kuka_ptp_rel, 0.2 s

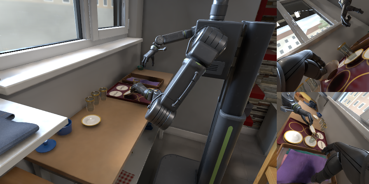R joints 76 85 -93 110 108 -44 -43, 436 -332 151, 0 0 -100, 57 82 0, 70, tips 13 -2 105, 20 80 106, 6 81 105, -8 34 55, -18 33 50. L joints 25 30 -85 106 -69 -55 102, 433 -34 62, 71 -33 -61, -56 26 -79, 0, tips 13 -37 103, 18 -46 105, 2 -45 104, -11 -45 103, -23 -43 92. Torso joints 746. Base. Camera 107 874 514, 28 -86 -43, -94 -34 5

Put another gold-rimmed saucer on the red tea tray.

R: GRIP(69.6)
L: PTP_REL {A1 -0.12, A2 -0.35, A3 -0.03, A4 -0.82, A5 -0.48, A6 0.12, A7 0.56}
